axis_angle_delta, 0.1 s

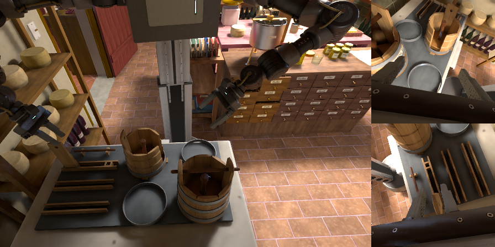R 411 -489 222, 12 50 -86, 97 -22 0, 31. L 416 75 255, 11 -76 -64, -99 -14 0, 110. Base. Camera 973 -92 774, -71 10 -70, 16 99 -1

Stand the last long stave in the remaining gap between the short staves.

right position: -0.7 -2.4 -0.5; rotation: 0.57 -0.11 0.82 6.4
left position: 0.0 0.0 0.0
base: 0.0 0.0 0.0
